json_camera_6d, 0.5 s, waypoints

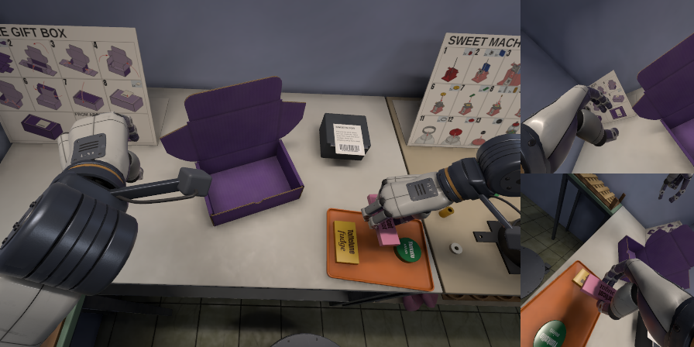R 256 99 536, -3 50 87, -100 1 -4, 31, tips 15 23 124, 23 69 125, 7 69 125, -10 42 56, -22 42 51. L -199 -30 404, -18 11 98, 30 95 -5, 40, tips 15 -20 125, 23 -74 126, 7 -74 125, -10 -40 66, -21 -39 59. Camera 631, 3 -50 -87
{"right": {"position": [0.256, 0.099, 0.536], "rotation": [0.027, 0.867, -0.498, -0.999, 0.007, -0.041], "gripper": 0.031, "thumb": [0.015, 0.023, 0.124], "index": [0.023, 0.069, 0.125], "middle": [0.007, 0.069, 0.125], "ring": [-0.010, 0.042, 0.056], "little": [-0.022, 0.042, 0.051]}, "left": {"position": [-0.199, -0.030, 0.404], "rotation": [0.937, -0.287, 0.200, 0.303, 0.952, -0.052], "gripper": 0.040, "thumb": [0.015, -0.020, 0.125], "index": [0.023, -0.074, 0.126], "middle": [0.007, -0.074, 0.125], "ring": [-0.010, -0.040, 0.066], "little": [-0.021, -0.039, 0.059]}}

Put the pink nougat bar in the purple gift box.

{"right": {"position": [0.119, -0.018, 0.586], "rotation": [0.254, 0.843, -0.475, -0.967, 0.207, -0.150], "gripper": 0.016, "thumb": [0.016, 0.039, 0.120], "index": [0.022, 0.061, 0.123], "middle": [0.006, 0.062, 0.122], "ring": [-0.011, 0.043, 0.056], "little": [-0.021, 0.042, 0.051]}, "left": {"position": [-0.200, -0.031, 0.405], "rotation": [0.937, -0.287, 0.199, 0.303, 0.952, -0.053], "gripper": 0.039, "thumb": [0.015, -0.020, 0.125], "index": [0.023, -0.074, 0.126], "middle": [0.007, -0.073, 0.125], "ring": [-0.010, -0.040, 0.065], "little": [-0.021, -0.039, 0.059]}}
